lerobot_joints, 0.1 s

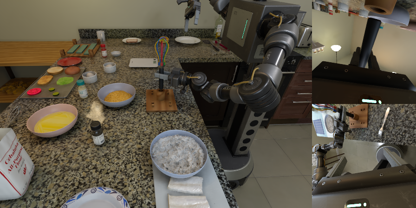R joints 129 40 -97 139 -47 15 -166, 378 -85 328, 15 55 -82, 22 -83 -52, 110. L joints 60 52 -105 118 48 -27 -129, 593 189 159, 88 -47 0, 47 88 0, 23. Torso joints 805. Camera 681 1016 559, -8 -81 -58, -100 9 1
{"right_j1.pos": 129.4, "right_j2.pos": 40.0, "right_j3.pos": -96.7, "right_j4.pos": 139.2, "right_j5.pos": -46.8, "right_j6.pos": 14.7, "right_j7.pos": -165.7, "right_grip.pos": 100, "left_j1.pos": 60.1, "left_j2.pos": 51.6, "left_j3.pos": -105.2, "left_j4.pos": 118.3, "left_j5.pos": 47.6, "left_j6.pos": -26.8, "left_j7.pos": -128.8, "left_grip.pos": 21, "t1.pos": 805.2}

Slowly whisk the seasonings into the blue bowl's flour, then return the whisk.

{"right_j1.pos": 129.4, "right_j2.pos": 40.1, "right_j3.pos": -96.7, "right_j4.pos": 139.2, "right_j5.pos": -46.8, "right_j6.pos": 14.7, "right_j7.pos": -165.7, "right_grip.pos": 100, "left_j1.pos": 59.5, "left_j2.pos": 51.2, "left_j3.pos": -105.3, "left_j4.pos": 117.6, "left_j5.pos": 48.0, "left_j6.pos": -26.3, "left_j7.pos": -129.0, "left_grip.pos": 0, "t1.pos": 805.2}
